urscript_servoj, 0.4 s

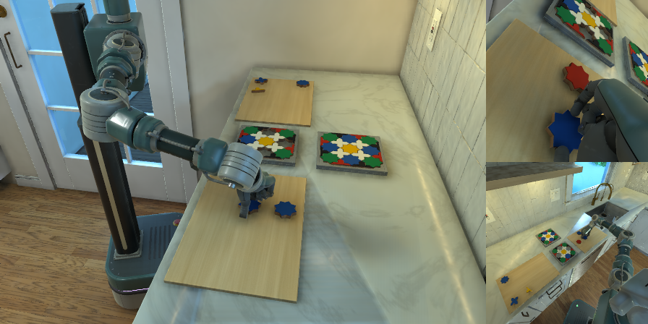R joints 74 93 -83 62 132 -85 -97, 364 -591 12, 0 0 -100, 47 88 0, 25, tips 16 19 106, 16 75 107, 6 44 71, -10 40 63, -21 39 57. Torso joints 665. Base. Camera 246 -1253 610, 12 81 -57, 99 -16 -1
servoj([1.2920, 1.6205, -1.4521, 1.0897, 2.3016, -1.4865, -1.6951])
rq_move(188)
set_thumb([0.016, 0.019, 0.106])
set_index([0.016, 0.075, 0.107])
set_middle([0.006, 0.044, 0.071])
set_ring([-0.010, 0.040, 0.063])
set_little([-0.021, 0.039, 0.057])
set_torso([0.665])
set_base([0.000, 0.000, 0.0000])

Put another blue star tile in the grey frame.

servoj([1.3032, 1.6282, -1.4325, 1.1049, 2.2855, -1.5020, -1.6713])
rq_move(227)
set_thumb([0.017, 0.025, 0.105])
set_index([0.017, 0.069, 0.105])
set_middle([0.006, 0.044, 0.066])
set_ring([-0.010, 0.041, 0.058])
set_little([-0.021, 0.040, 0.053])
set_base([0.000, 0.000, 0.0002])
